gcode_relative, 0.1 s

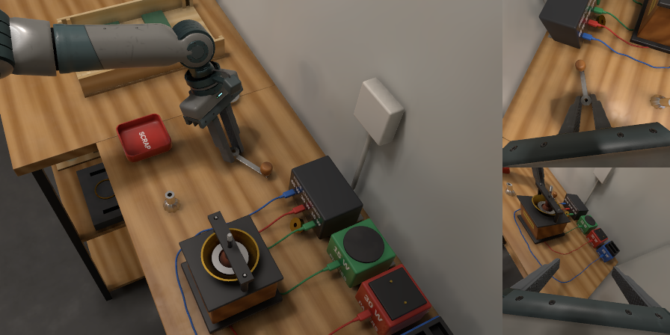R 579 -231 165, 71 31 -63, 65 -64 42, 128. L 715 292 20, 19 -28 -94, -83 -55 0, 23. Camera 503 -313 831, 23 55 -80, 93 -36 2

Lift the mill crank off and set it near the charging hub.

T2 G91 G1 X0.0 Y0.0 Z0.0 A0.0 B0.0 C0.0 S0.3
